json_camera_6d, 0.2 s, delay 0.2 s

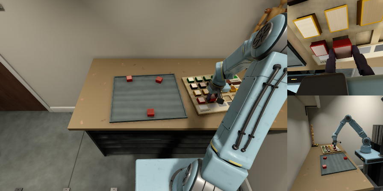R 368 9 772, 1 63 78, 99 -12 9, 35. Base. Camera 662, 0 -63 -78
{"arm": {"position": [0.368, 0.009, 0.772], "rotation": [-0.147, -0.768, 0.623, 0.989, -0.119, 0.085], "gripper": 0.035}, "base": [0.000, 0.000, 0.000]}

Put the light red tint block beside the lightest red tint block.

{"arm": {"position": [0.368, 0.019, 0.784], "rotation": [-0.146, -0.769, 0.623, 0.989, -0.119, 0.085], "gripper": 0.000}, "base": [0.000, 0.000, 0.000]}
